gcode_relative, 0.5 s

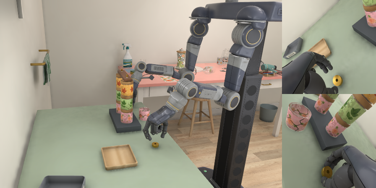R 498 -186 816, 0 0 -100, 78 63 0, 23, tips 15 27 124, 24 65 125, 6 66 125, -10 40 65, -21 39 59. L 504 268 854, -1 0 -100, -100 3 0, 41, tips 15 -19 124, 24 -75 125, 6 -75 125, -10 -41 66, -22 -39 60. Base. Camera 838 1118 1344, -28 -91 -32, -96 28 3

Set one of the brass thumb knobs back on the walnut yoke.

T1 G91 G1 X0.0 Y1.0 Z21.0 A0.0 B0.1 C0.5 S7.0
T1 M100 (thumb) -0.4 3.4 -0.6
T1 M100 (index) -0.3 -2.5 -1.1
T1 M100 (middle) 0.1 -1.5 -0.2
T1 M100 (ring) 0.1 -0.1 -4.0
T1 M100 (little) 1.0 1.0 -3.0
T2 G91 G1 X0.0 Y0.0 Z0.0 A0.0 B0.0 C0.0 S42.0
